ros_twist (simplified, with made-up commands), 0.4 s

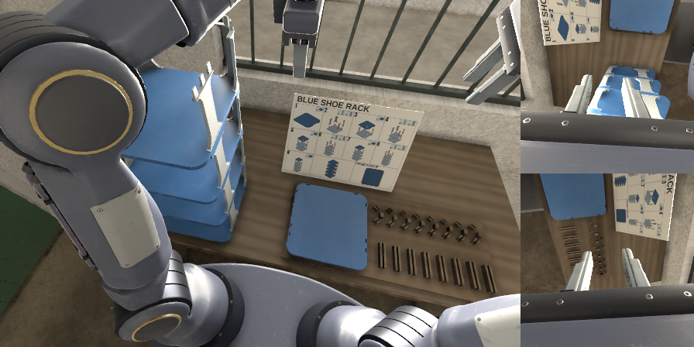R 459 -257 563, 17 5 -98, 99 -1 17, 38. L 460 34 567, 17 -5 -98, -99 1 -17, 39. Base. Camera 41 14 834, 53 12 -84, 22 -98 0

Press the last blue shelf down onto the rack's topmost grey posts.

right_twist: {linear: {x: 0.023, y: -0.085, z: -0.261}, angular: {x: 0.00, y: 0.00, z: 0.00}}
right_gripper: {position: 0.038}
left_twist: {linear: {x: 0.023, y: -0.086, z: -0.261}, angular: {x: 0.00, y: 0.00, z: 0.00}}
left_gripper: {position: 0.039}
cmd_vel: {linear: {x: 0.000, y: 0.000}, angular: {z: 0.000}}
